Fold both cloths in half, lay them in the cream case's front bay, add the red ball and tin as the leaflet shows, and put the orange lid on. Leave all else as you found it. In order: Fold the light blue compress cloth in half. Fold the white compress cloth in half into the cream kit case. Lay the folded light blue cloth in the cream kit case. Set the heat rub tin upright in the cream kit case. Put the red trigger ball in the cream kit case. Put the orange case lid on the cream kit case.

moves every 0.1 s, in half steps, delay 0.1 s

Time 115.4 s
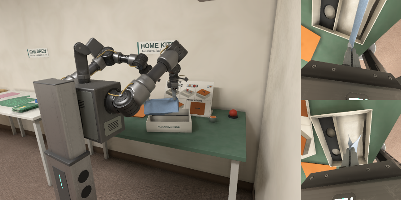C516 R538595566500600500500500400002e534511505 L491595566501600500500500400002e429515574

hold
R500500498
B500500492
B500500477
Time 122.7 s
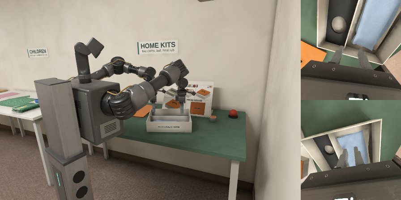C516 R551618561500600500487500401020e541533499 L498621589500600500502500400060e437532593

R480474388e543456391 L425502581500460500500
R480474386e531454393 L423502584500460500500
R478474386e525462395 L425500583500460500500
R477474384e525474391 L423500586500458500500
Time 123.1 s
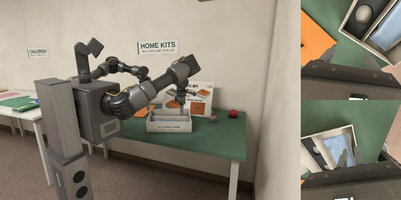C516 R547614540501600501487501401020e549526478 L484622604500600500528500404084e423533606

R477476384e521482392 L425500583500458500500
R479476384e515486393 L425500583500458500500
R480474388 L423502584500460502500
R480474392e501482397 L423500586500460502500e434500532
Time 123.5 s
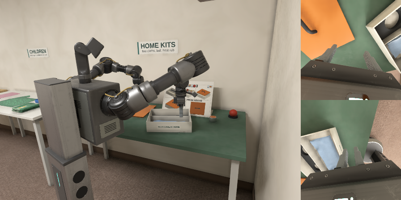C516 R543609519501600501487501401020e552523457 L470622620500600500553500415084e410534615

R482478404e493478410 L423502584500460500500e436502529
R485484423e490482429 L425500583500458500500
R489490451 L425502583500460500500
R495496477 L425502585500460500500
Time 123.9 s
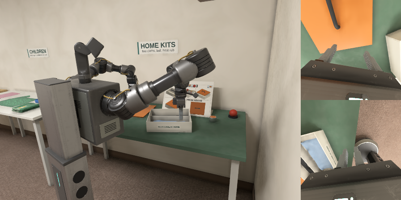C516 R540605502501600501487501401020e551520442 L456622636500600500573500432084e398535620

L425502585500460500500
R500500500 L425502583500458500500
L427502581500460500500
L428500579502462502500
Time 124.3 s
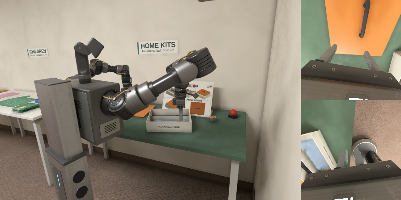C516 R539605500500600500487500401020e551520442 L442622651501600499589499454084e389537623

L436500572502466502500
L451500555500472500500
L469500535500482500500
L484500516
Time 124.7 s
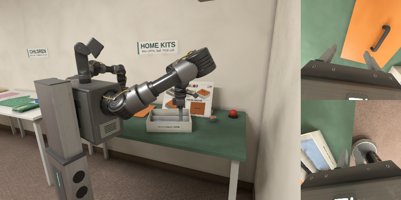C516 R539605500500600500487500401020e551520442 L431622664500600499596499473084e385539625

hold
hold
L500500500
B500500499
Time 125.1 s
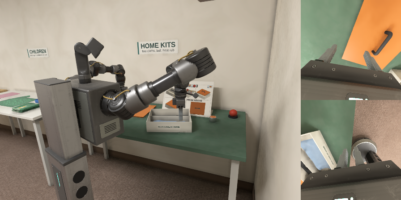C516 R539605500500600500487500401020e551520442 L430622665500600500597500475084e385539625

B500500492
B500500479
R502500498 L504498497 B500500463
B500500450
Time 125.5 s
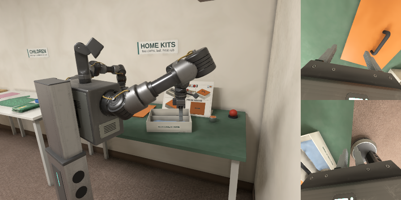C516 R540605496500600500483500401020e549520434 L436623664500600500596500471084e393539626

L506498497 B500500438
R501500496 L504500497 B500500429
R499500496 B500500424
B500500423
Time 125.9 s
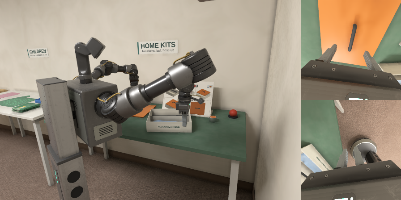C516 R541605471500600500466500406020e538520407 L470622655500600500589500455084e422539625

L500498500 B500500424
B500500429
B500500438
B500500448
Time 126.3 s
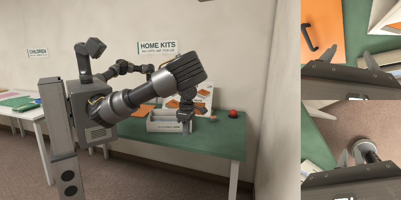C516 R537605442500600500447500415020e521520382 L506622638500600500578500437084e452539619

R498498502 L496500503 B500500462
B500500478
R501498504 B502500489
R501500506 L497502505 B510500487
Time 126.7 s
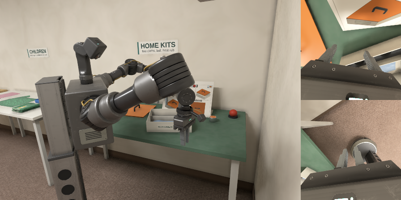C516 R533605430500600500439500421020e513520374 L521622628500600500571500430084e462539615

R501500504 B524499472
L506502499 B538498455
R509506495 B548498443
L511502494 B555497436
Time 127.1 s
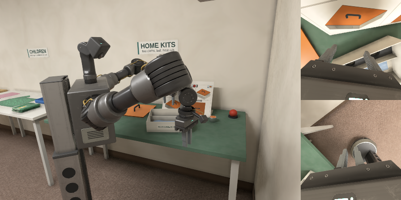C516 R537604422500600500431500427020e514520366 L545622620501600500564499423084e491539612

L502500498 B559496430
B559496429
B552497439
B543498449
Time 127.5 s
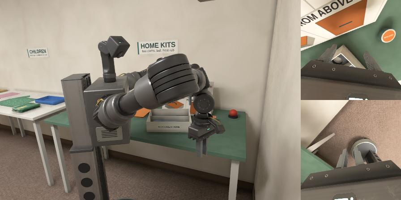C516 R547605402500600500419500442020e512520353 L593622595500600500548500412084e538539598

B530499464
L491496505 B516499481
hold
R497496505 L493496507
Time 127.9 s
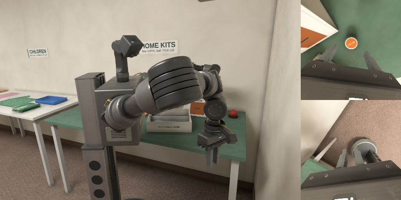C516 R551605393500600500414500449020e512520348 L613623581499600500540500408084e553540591

hold
L500500500
hold
hold
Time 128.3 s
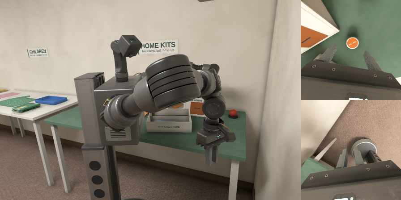C516 R551605393500600500414500449020e512520348 L612622582500600500540500408084e553539592

hold
hold
hold
hold
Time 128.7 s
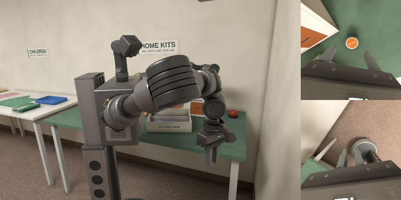C516 R550605393500600500414500449020e512520348 L612622581500600500540500408084e553539592

L502520498500502500500
L501538496
L501556496500504500500
L503558495
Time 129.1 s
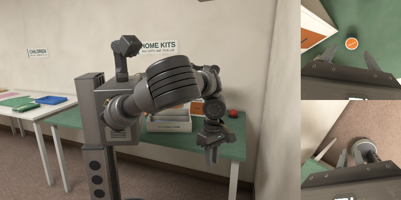C516 R550605393500600500414500449020e512520348 L613627581500600500539500408084e554543592

L502560498
L502556500
L500550500
L500542500
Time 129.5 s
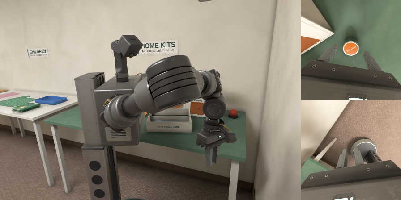C516 R551605393500600500414500449020e512520348 L613638581500600500538500408084e555549591

L500526500
hold
hold
hold
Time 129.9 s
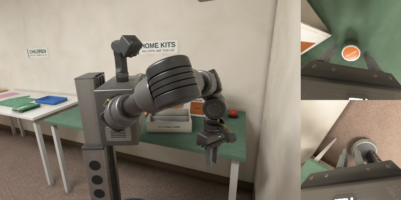C516 R551605393500600500414500449020e512520348 L613642580500600500538500408084e556552591

hold
L498500500500500500460
L498500500500500500460
L500500500500500500460
L500498500500500500460
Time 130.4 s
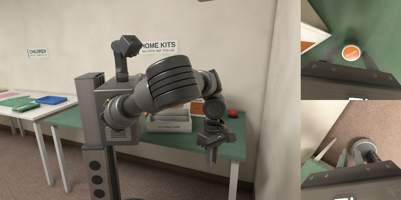C516 R551605393500600500414500449020e512520348 L613642581500600500538500408060e556552592

L500500500500500500460
L500500500500500500490
L500500500500500500490
L500500500500500500490
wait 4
L500476500
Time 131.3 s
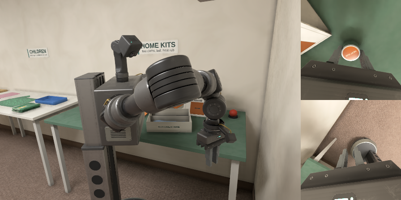C516 R551605393500600500414500449020e512520348 L613642581500600500538500408052e556552592

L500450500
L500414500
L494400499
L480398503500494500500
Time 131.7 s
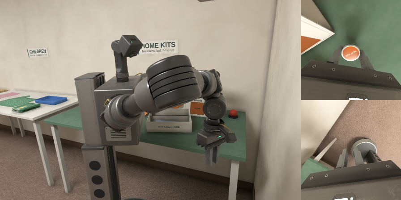C516 R551605393500600500414500449020e512520348 L613629581500600500538500408052e554544592

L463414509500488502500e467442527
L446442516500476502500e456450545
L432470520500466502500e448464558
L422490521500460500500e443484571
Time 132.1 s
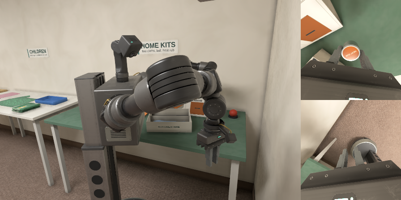C516 R551605393500600500414500449020e512520348 L604617583500600500550500414052e546535600

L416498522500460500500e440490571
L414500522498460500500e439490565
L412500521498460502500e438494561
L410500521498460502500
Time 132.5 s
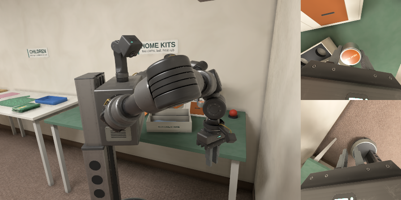C516 R551605393500600500414500449020e512520348 L588617587501600500571500430052e534533613

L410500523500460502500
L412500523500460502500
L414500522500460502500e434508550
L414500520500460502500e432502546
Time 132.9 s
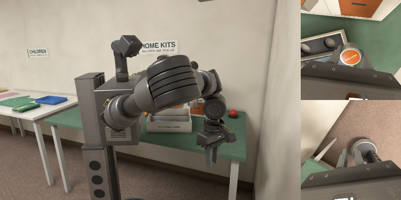C516 R551605393500600500414500449020e512520348 L572617591500600500587500451052e522535624

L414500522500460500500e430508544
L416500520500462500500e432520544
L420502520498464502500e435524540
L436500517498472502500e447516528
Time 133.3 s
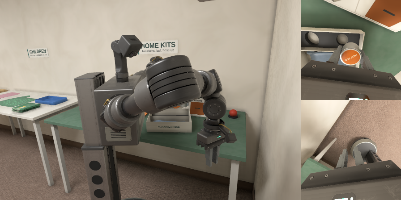C516 R551605393500600500414500449020e512520348 L556617595501600500597499474052e509538632

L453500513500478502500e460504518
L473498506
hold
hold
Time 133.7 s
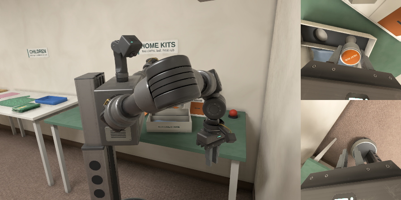C516 R550605393500600500414500449020e512520348 L550617597500600500599500484052e504539634

hold
L501522506500496500500
L501546508
L499572508500494500500
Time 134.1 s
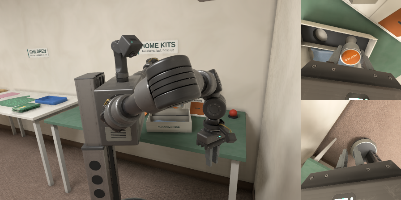C516 R551605393500600500414500449020e512520348 L550621597500600500599500485052e504541635

L501582506
L499576504
L500562502
L500550500
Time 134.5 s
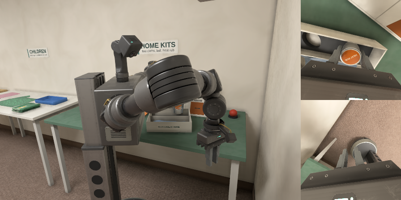C516 R551605393500600500414500449020e512520348 L550635598499600500599501487052e506547635

L500542500e508528501
L500526500
hold
hold
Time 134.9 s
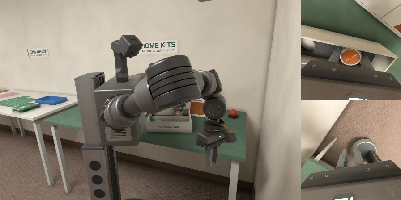C516 R551605393500600500414500449020e512520348 L550641598500600500599500487052e507550635

hold
L498500500500500500524
hold
L498498500
hold
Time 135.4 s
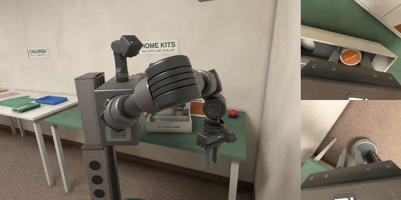C516 R551605393500600500414500449020e512520348 L550641598500600500599500487068e507550635

L500496500
hold
hold
hold
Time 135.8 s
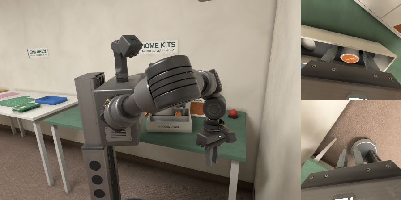C516 R551605393500600500414500449020e512520348 L550640598500600500599500487076e507550635

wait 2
L500498498512500498500
L499498496524500497500
L499496492532500495500
L499496492534500495500
L499494494536500497500
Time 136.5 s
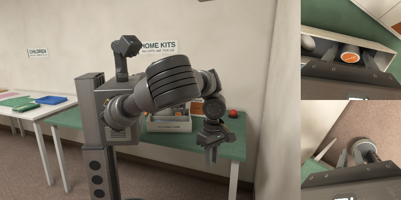C516 R551605393500600500414500449020e512520348 L550640598502599515599500487076e517546630

L499494494536500497500
L499494494534500495500e589472429
L499494494530502496500e580472426
hold
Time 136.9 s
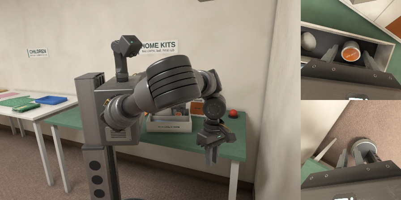C516 R551605393500600500414500449020e512520348 L549639597505593536599500487076e533541617

L500498498508500499500
hold
hold
hold
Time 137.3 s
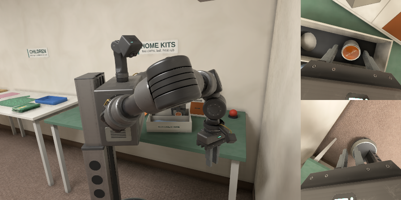C516 R551605393500600500414500449020e512520348 L549638596506591542599500486076e536540614

L500500500500500500460
L500500500500500500460
L500500500500500500460
L500500500500500500460
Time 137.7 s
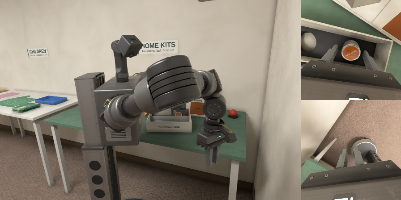C516 R551605393500600500414500449020e512520348 L549638596506591542599500486062e536540614

L500500500500500500460
L500500500500500500490
L500500500500500500490
L500500500500500500490
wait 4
L500492500486500502500
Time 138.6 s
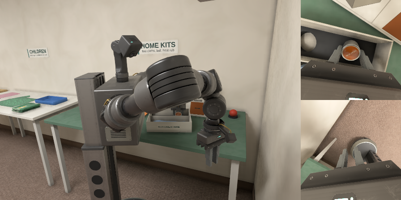C516 R551605393500600500414500449020e512520348 L549638596506591542599500486052e536540614

L500484500474500504500
L500480500464500505500
L500484498462500503500e405512570
L501486496460500504500
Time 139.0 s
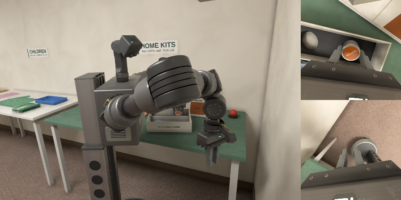C516 R550605393500600500414500449020e512520348 L549636596503597523599500486052e522541626

L503490495462500503500
L502498498470500504500
L500508500478500503500
L500518500
